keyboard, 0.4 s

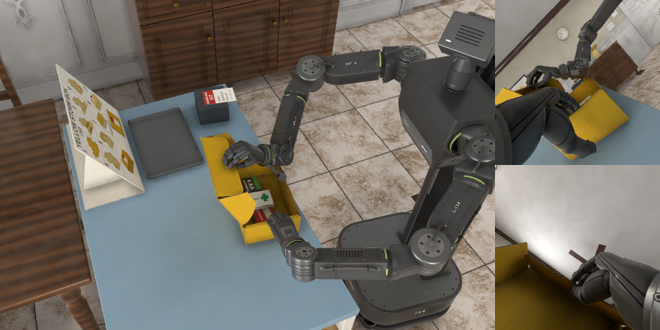R -61 1007 902, -83 10 -55, -8 -99 -7, 0, tips 13 34 104, 20 45 104, 4 47 106, -10 46 103, -23 43 92. L 88 1148 781, -16 87 47, 26 49 -83, 61, tips 13 -3 104, 18 -76 105, 4 -76 105, -10 -76 102, -23 -76 91. Base. Camera 2046, -1 74 67, 100 1 0

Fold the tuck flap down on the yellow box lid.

R> a1 thumb 1 0 0 index 0 2 1 ring -1 0 -1 little 1 -1 0 L> x15 index 0 -1 1 middle 0 1 0
